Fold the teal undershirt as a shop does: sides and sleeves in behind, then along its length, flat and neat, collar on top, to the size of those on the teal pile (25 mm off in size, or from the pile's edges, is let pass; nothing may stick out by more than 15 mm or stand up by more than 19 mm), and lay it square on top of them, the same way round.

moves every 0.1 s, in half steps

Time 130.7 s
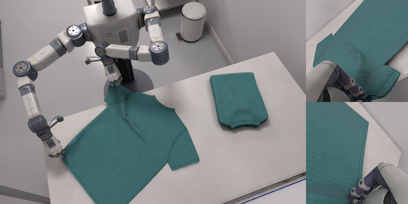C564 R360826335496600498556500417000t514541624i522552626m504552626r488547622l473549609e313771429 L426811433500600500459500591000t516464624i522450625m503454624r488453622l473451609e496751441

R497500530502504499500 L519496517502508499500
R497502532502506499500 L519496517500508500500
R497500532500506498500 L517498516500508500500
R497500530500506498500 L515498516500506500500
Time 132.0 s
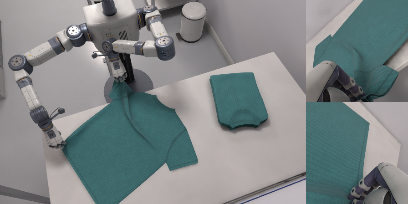C564 R359826347499600499550500413000t514541624i522551626m504552626r488547622l473549609e305769438 L433810440500600500468500595000t516464624i522450625m503455624r488453622l473451609e503745444

R500500500
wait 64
R500500498 L500500498 B499500500
R501500494 L501500494 B497500500
R504500491 L504500491 B495500500
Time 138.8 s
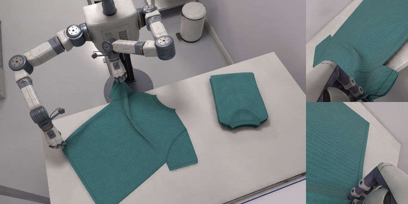C564 R359826347499600499550500413000t513542624i522551626m504552626r488547622l473549609e306769438 L433811439500600500468500595000t516464624i522450625m503455624r488453622l473451609e503745444

R505500489 L505500489 B493500500
R506500485 L506500485 B492500500
R505500481 L507500481 B490500500
R507500479 L507498479 B489500500
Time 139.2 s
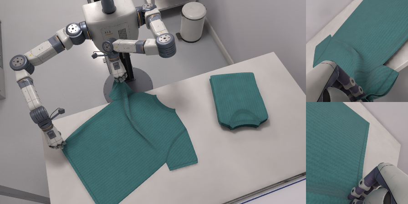C564 R359826346499600499550500413000t513542624i522551626m504552626r488547622l473549609e307770438 L433811439500600500468500595000t516464624i522450625m503455624r488453622l473451609e504745448

R507500477 L507498477 B488500500
R508498475 L508500475 B487500500
R508500473 L508500473 B485500500
R511500472 L511500472 B484500500
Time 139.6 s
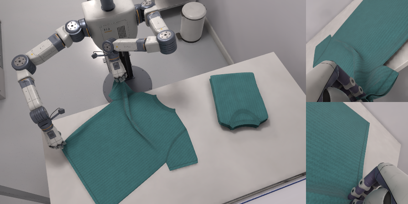C564 R359826347499600500550500413000t513542624i522551626m504552626r488547622l473549609e308771440 L433810439500600500468500595000t516464624i522450625m503455624r488453622l473451609e505746454

R511500472 L511500470 B484500500
R511498470 L509500471 B484500500
R510500467 L509500469 B484500500
R510500467 L511500470 B484500500
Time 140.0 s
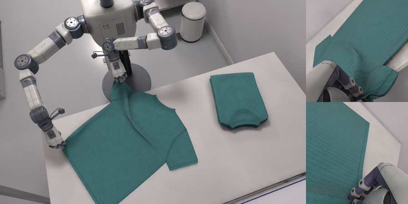C564 R359826347499600500550500413000t513542624i522551626m504552626r488547622l473549609e311772441 L433810439500600500468500595000t516464624i522450625m503455624r488453622l473451609e506746462

R509500471 L511500472e513496505 B484500500
R511500472 L511500470e509498504 B484500500
R508500473 L509498471e509498504 B485500500
R508500473 L508500473 B486500500
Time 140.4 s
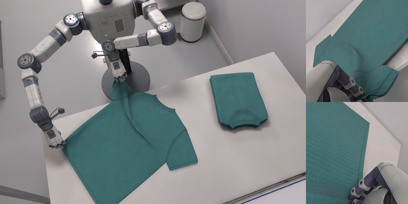C564 R359826347499600500550500413000t513542624i522551626m504553626r488547622l473549609e315772443 L433810440500600500468500595000t516464624i522450625m503455624r488453622l473451609e506746469

R508500475e523498483 L508500475 B487500500
R507498477e523494481 L507500479 B488500500
R507498479 L507500481 B490500500
R506500485 L506500483 B491500500
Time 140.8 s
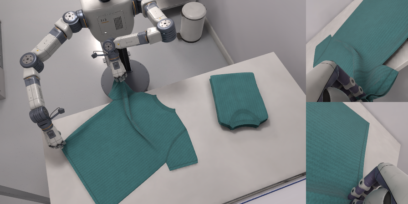C564 R359826347499600499550500413000t513542624i522551626m504553626r488547622l473549609e318772444 L433810440500600500468500595000t516464624i522450625m503455624r488453622l473451609e506746475

R505502487 L505500487 B493500500
R505502489 L504500491 B494500500
R504500493 L502500492 B496500500
hold
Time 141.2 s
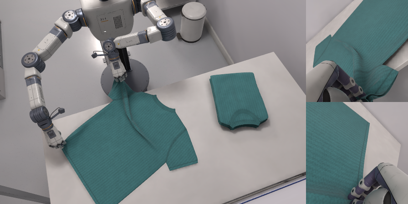C564 R359826347499600499550500413000t513542624i522551626m504553626r488547622l473549609e320772445 L433810440500600500468500595000t516464624i522450625m503455624r488453622l473451609e505747477

L500500498
hold
hold
hold
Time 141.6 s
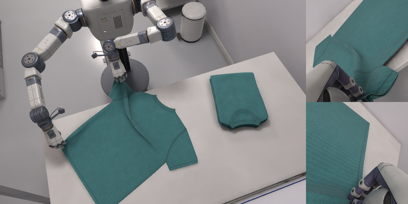C564 R359826347499600499550500413000t513542624i522551626m504553626r488547622l473549609e320772445 L433810440500600500468500595000t516464624i522450625m503455624r488453622l473451609e505747477

hold
hold
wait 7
R497500503
R492500506500502500500 L498502501
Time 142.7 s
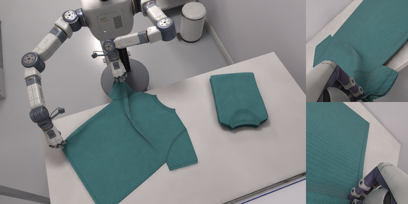C564 R359826347499600499550500413000t513542624i522551626m504553626r488547622l473549609e319772445 L433810440500600500468500595000t516464624i522450625m503455624r488453622l473451609e505747477

R488500509500504500500 L497504503500502500500
R485500513500504498500 L497506505
R484500517500504498500 L497506505500502500500
R479500518500506498500 L494506507500502500500
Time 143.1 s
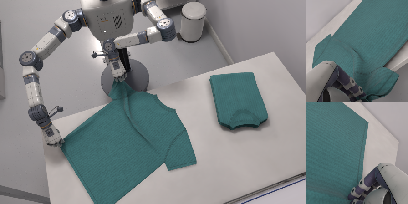C564 R356826350500600499547500412000t513542624i522551626m504553626r488547622l473549609e315772447 L432812440500600500469500595000t516464624i522450625m503455624r488453622l473451609e505747477

R479500520500506500500 L494504507500502500500
R481500520502506500500 L496502507500502500500
R483498521502506499500m501487493 L498500508500504500500
R481498520 L498500510
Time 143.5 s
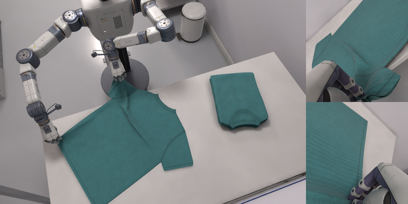C564 R352826354500600500543500410000t514542624i522551626m505553626r488547622l473549609e310772451 L431812442500600500471500596000t516464624i522450625m503455624r488453622l473451609e505748477

R480500522500504500500 L496500509500502500500
R482500523500506500500 L496500507500502500500
R482500523500506500500 L496500507500502500500
R484500523500504500500 L498500508500502500500
